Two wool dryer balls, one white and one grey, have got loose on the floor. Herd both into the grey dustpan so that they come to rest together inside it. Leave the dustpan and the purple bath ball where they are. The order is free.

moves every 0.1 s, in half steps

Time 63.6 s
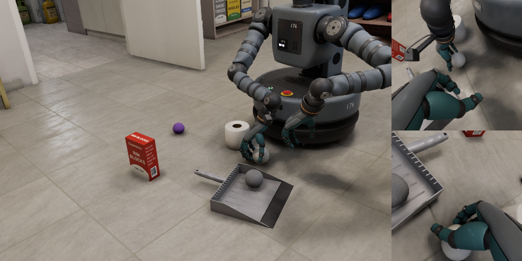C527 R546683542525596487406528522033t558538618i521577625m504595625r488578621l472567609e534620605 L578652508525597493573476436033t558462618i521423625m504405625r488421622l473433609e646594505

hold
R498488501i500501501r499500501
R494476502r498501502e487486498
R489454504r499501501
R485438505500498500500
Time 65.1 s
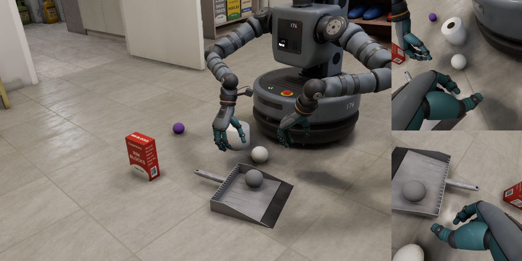C527 R523665543534594508430531435033t558538618i521577625m504595625r487579622l472567609e511604621 L575654512525597494573477435033t558462618i521423625m504405625r488421622l473433609e643597505

R456494506479438507500 L446518566503506501500
R458492507477442512500 L435522578500506500500
R461494509475444514500 L428524589500506500500
R461496509475446514500 L426524594500506500500
R461496509474448517500 L428522593498506501500
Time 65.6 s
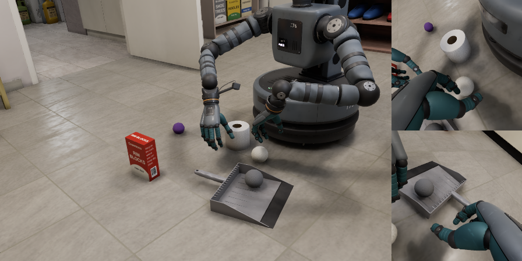C527 R510664544519598502478506403033t558538618i521577625m504595625r487579622l472567609e508603632 L555661536525596493568477430033t558462618i521423625m504405625r488421622l473433609e624612508

R461496511471452522500 L434520587496504501500
R464496512470454525500 L444516573494502502500
R466496511470458525500 L456512559
R470498512472464524500 L471508541496500501500
R476498510476470523500 L483504525
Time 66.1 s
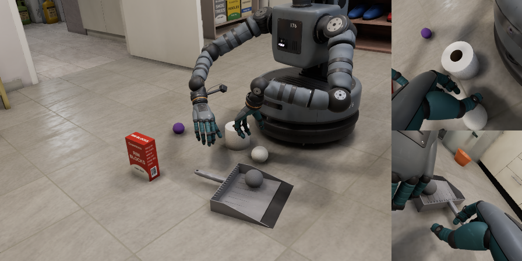C527 R500663546503598481515481403033t558538618i521577625m504595625r487579622l472567609e509606640 L543664552525596489567475430033t558462618i521423625m504405625r488421622l473433609e606620516

R483496506482478516500
R489498506490488509500 L499500503
R495500504496494506500
R500500500
hold
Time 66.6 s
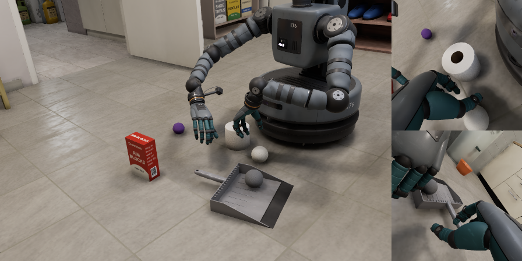C527 R497663547497596472528474408033t558538618i521577625m504595625r487579622l472567609e510609643 L542664553525596489567475430033t558462618i521423625m504405625r488421622l473433609e605620517

hold
L500508500502498499500
L498520501504492499500
L496538501506484500500
L496554499508480499500
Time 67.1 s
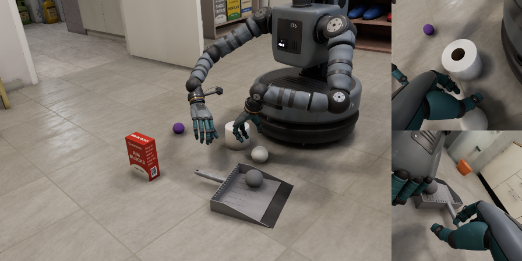C527 R498663547497596472528474407033t558538618i521577625m504595625r487579622l472567609e510609642 L542671554526596495573477435033t558462618i521423625m504405625r488421622l473433609e606622518

L504566494510480499500
L513566489508484499500e527514506
L523550482
L532528477
L532512477498502501500
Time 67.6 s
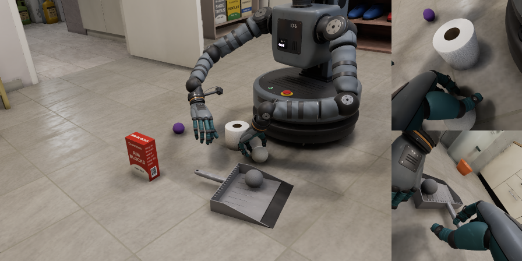C527 R498663547497596472528474407033t558538618i521577625m504595625r487579622l472567609e510609642 L547684549527596501578479441033t558462618i521423625m504405625r488421622l473433609e614625519

L530504477498504501500
L530502475498508501500
L532500475496508501500i501500501
L533500472496508501500
L533500472496510501500
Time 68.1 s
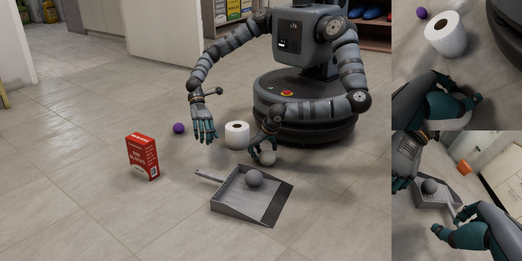C527 R497663547497596472528474407033t558538618i521577625m504595625r487579622l472567609e510609642 L555684543526597497575478437034t558462618i521422626m504405625r488421622l473433609e622622515

L535498467496510501500
L540498462496510501500
L543500458496512501500i499501499
L543500458494510502500
L542500456494508502500
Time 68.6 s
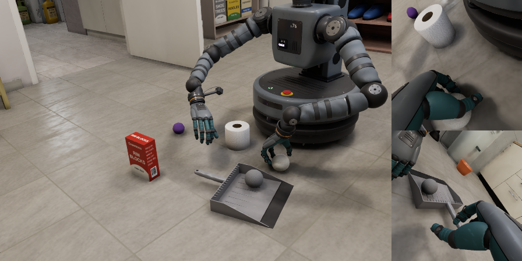C527 R498663547497596472528474407033t558538618i521577625m504595625r487579622l472567609e510609642 L567684531523597490568477430033t558462618i521423625m504405625r488421622l473433609e631616511

L542500455497508503500
L540500455497506503500
L536500456496506501500
L532500458497504503500i500500501
L532500458497502503500i501500501
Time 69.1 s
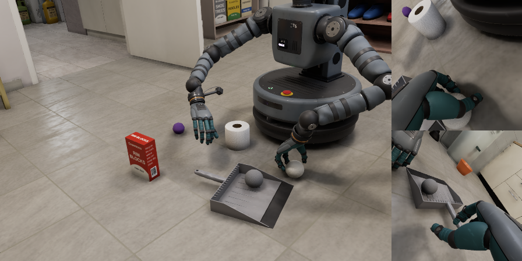C527 R498663547497596472528474407033t558538618i521577625m504595625r487579622l472567609e510609642 L577684519520597486565477428034t558462618i521422626m504405625r488421622l473433609e640608509

L530500456495500504500i501500501
L526500458495498504500
L522498459497496503500
L522498459497494503500i499501499
L518500460497494505500
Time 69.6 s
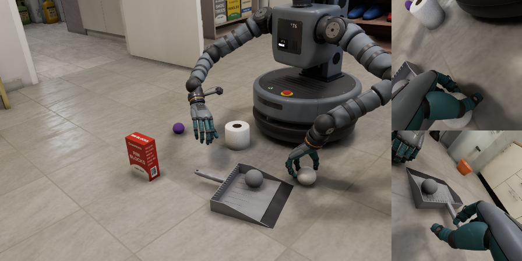C527 R498663547497596472528474407033t558538618i521577625m504595625r487579622l472567609e510609642 L584684507517597484568477431033t558462618i521422626m504405625r488421622l473433609e646603508

L515500461497492503500i499501499
L511500463495488504500
L509500463495486504500
L508502466497486503500
L506502466497484503500
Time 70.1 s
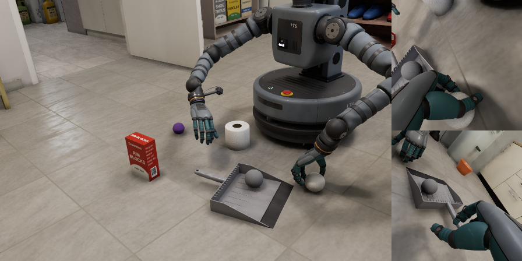C527 R498663547497596472528474407033t558538618i521577625m504595625r487579622l472567609e510609642 L586684497515597483576477440033t558462618i521422625m504405625r488421622l473433609e648600508

L504500467495482504500
L502498468494482502500i501500500
L501500470496480501500
L499500473496478501500t499499500i501501501
R504504494 L502500474496476499500t500497498
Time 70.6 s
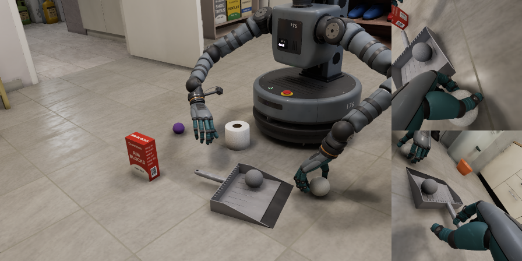C527 R498663547497596472528474407033t558538618i521577625m504595625r487579622l472567609e510609642 L586684490517597482586477454034t559462617i522422625m504405625r488421622l473433609e649599508

R511514488501502502500 L502500474496474499500t500496498i499502501
R525530479 L501500478496474499500t500496498i498503500
R536542469 L502498480496474499500t499495498i498504499
R534552461 L503500482497472499500t499495498i498502499
R523556456e526526445 L503500482497470499500
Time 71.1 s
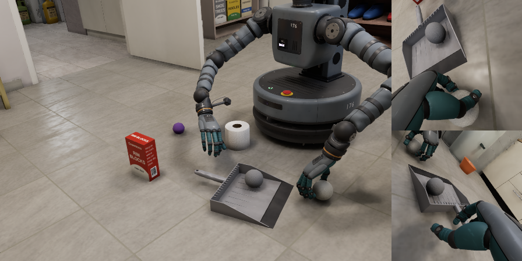C527 R504672540496596473527475407033t558538618i521577625m504595625r487579622l472567609e513614635 L587684484522596484594475478028t560457614i520423626m504405625r488421622l473433609e649598508

R520554453e530524437 L503498484497470499500
R522548453 L504498486497468499500
R523536456 L504500488497468499500
R522524463 L503500489499470498500
R518514473 L503500491500474500500
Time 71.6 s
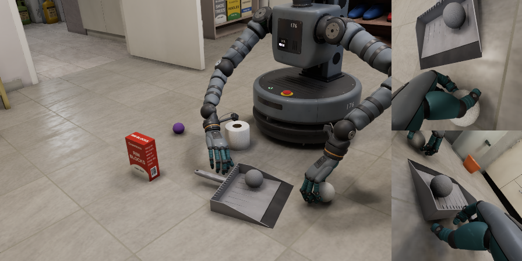C527 R510684527496596473527475407033t558538618i521577625m504595625r487579622l472567609e522619620 L588684480527596491596474509026t560455613i519423625m504405625r488421622l473433609e649598508

R515508480 L502500493500478500500
R510504486 L503500495497486499500
R510500491 L501500497497492499500t496509506i504499500
L502500499500496500500t497511506
R504498499i500501501 Lt499512506i505499500
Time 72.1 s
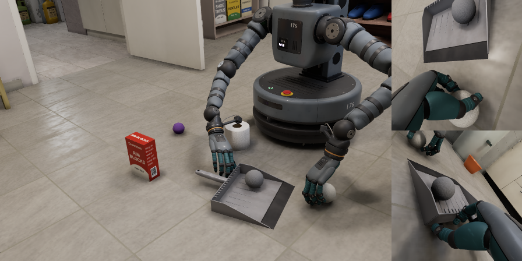C527 R513685524496596473527475407033t558538618i521577625m504595625r487579622l472567609e524619616 L588684480528596494595474519035t558464618i523422625m504405625r488421622l473433609e650598508

Lt502507502i501500500
Lt501500500i498500500
Lt500495498
Lt498494499
L498498501t498496499
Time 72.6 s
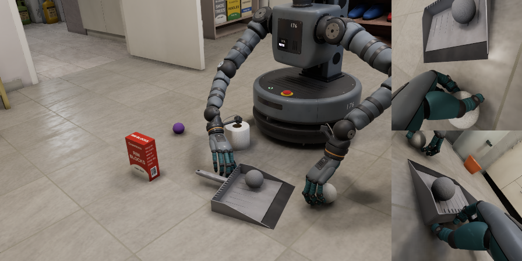C527 R513685524496596472527475407034t558538618i521578626m504595625r487579622l472567609e524619616 L588684480528596494595474519036t559464618i521422625m504405625r488421622l473433609e650598508

R499498503 L496498501t499497498
Lt500498498
Lt500497498
Lt499499500
Lt499501501
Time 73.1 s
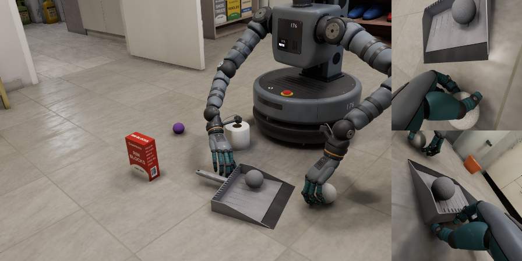C527 R513685524496596472527475407034t558538618i521578626m504595625r487579622l472567609e524619617 L588684480528596494595474519032t558460616i521422625m504405625r488421622l473433609e649598508

L500498500500496500500t499502502
L500498500500490500500
L499498498499478503500
L499498498499464504500
L499498496501452504500
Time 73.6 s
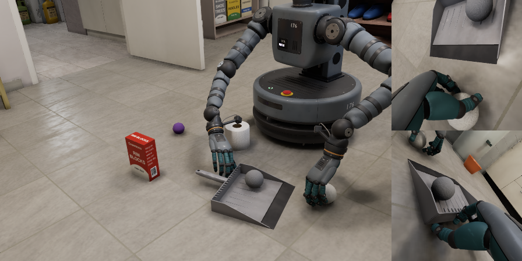C527 R513685524496596473527475407034t558538618i521578626m504595625r487579622l472567609e524619617 L588684479527596498591475534034t558462618i521422625m504405625r488421622l473433609e650598508

L498498494501442504500
L496498495499436504500
L498500494499432503500
L500500494501428502500e489522504
L500498494501428502500
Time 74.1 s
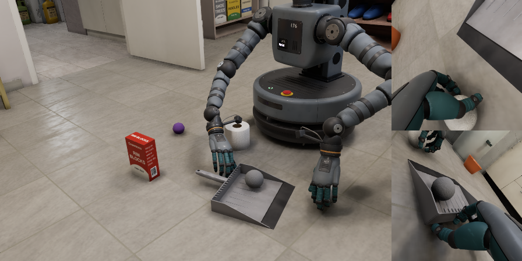C527 R513685524496596472527475407034t558538618i521578626m504595625r487579622l472567609e524620617 L587684478519597515550477584034t558462618i521422625m504405625r488421622l473433609e649603510

L500496494499428503500
L501500496499426503500
L503500495498426501500
L503498495500428500500
L503498497499430503500
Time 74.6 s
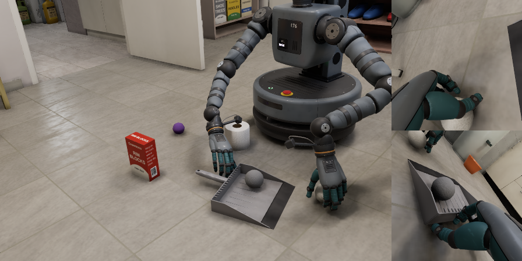C527 R513685524496596472527475407034t558538618i521578626m504595625r487579622l472567609e524620617 L587684477506597523492478597034t558462618i521422625m504405625r488421622l473433609e643611512

L504498499499428503500
L501498504499430503500
L497498509497434505500
L493498511497440505500
L490498514497448505500e473518507
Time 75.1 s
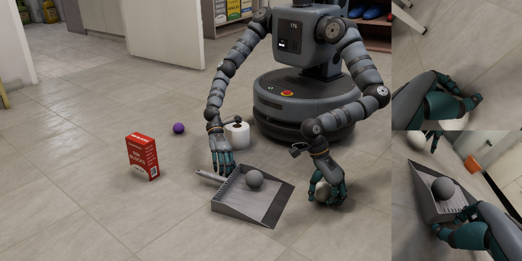C527 R513685524496596472527475407034t558538618i521578626m504595625r487579622l472567609e524619617 L586684478488597519436478573034t558462618i521422625m504405625r488421622l473433609e636619515

L484500516495456504500r499501500e475516506
L478500518494460506500r499502500
L473500520492466507500
L465500520489474506500r500501500
L460502520489482506500r501500500
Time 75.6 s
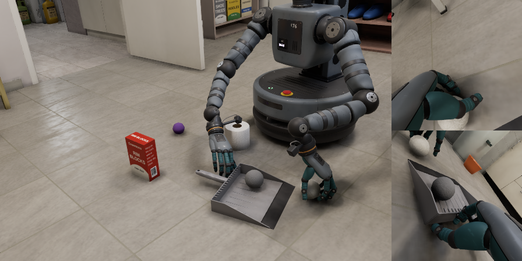C527 R513685524496596472527475407034t558538618i521578626m504595625r487579622l472567609e524620617 L579684482478597507415478548034t558462618i521422625m504405625r487422622l473433609e629624518

L458502520493488504500r502500500
L459500518494494502500r501499500
L461498515496498501500
L461498517
L461500517r499501500
